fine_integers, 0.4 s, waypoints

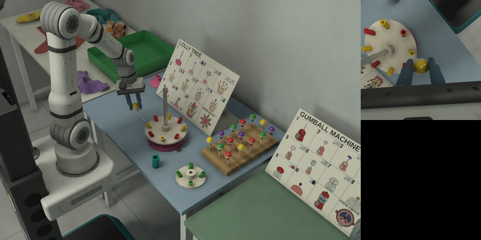R 373 66 175, 5 -18 -98, -77 62 -16, 28. Base. Camera -301 -1086 1191, 48 60 -64, 78 -62 0
37298,6591,17546,13178,-27994,2927,2801,0,0,0

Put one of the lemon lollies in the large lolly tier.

37379,6449,17174,13155,-28040,2903,2140,-1,0,-1
